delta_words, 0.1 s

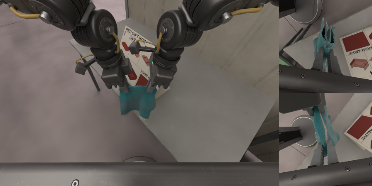R 36 335 257, -23 97 0, -1 -1 100, 10. L -48 334 256, 23 97 0, 0 0 100, 11. Base. Head 0 55. Camera 1440, 0 82 57, 100 0 0

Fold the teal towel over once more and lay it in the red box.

R right 0 tipaway 0 close 4 L left 1 tipaway 0 close 5 B499500516
